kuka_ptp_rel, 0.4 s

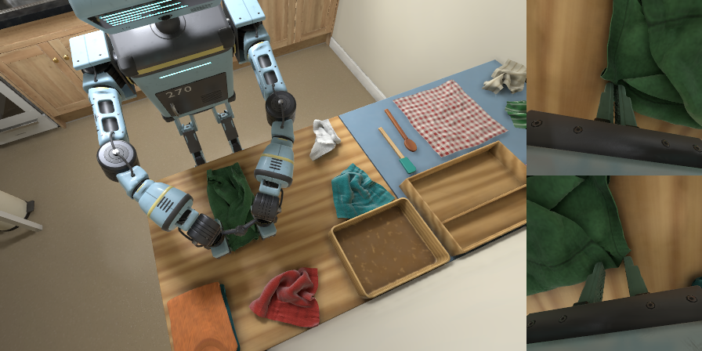R joints 107 7 -108 45 104 -66 -54, 643 -81 823, 3 13 -99, 100 -1 3, 29. L joints 101 2 -96 39 93 -70 -54, 641 49 817, 3 -14 -99, -100 -1 -3, 4. Torso joints 435. Base. Camera 888 6 1704, -45 13 -88, 37 93 -5

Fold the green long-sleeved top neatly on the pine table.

R: PTP_REL {A1 0.76, A2 -1.65, A3 1.03, A4 -2.61, A5 0.36, A6 -1.95, A7 -0.46}
R: GRIP(46.2)
L: PTP_REL {A1 -0.02, A2 -0.02, A3 0.01, A4 -0.07, A5 0.01, A6 0.00, A7 -0.05}
L: GRIP(5.8)
